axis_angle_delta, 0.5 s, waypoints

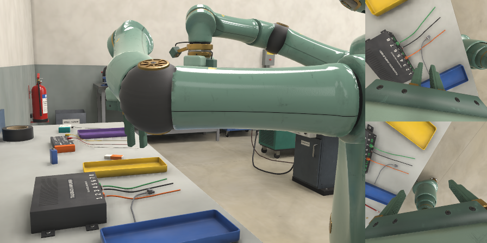R 509 -124 1082, 0 0 -100, 0 -100 0, 110. L 558 111 1012, 0 -12 -99, -99 -10 1, 18. Camera 173 727 1179, 40 -90 -17, -91 -41 2

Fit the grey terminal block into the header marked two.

right position: 0.0 0.0 0.0; rotation: 0.99 -0.08 0.07 0.1
left position: 2.4 -6.4 -9.3; rotation: -0.09 0.00 -1.00 36.2
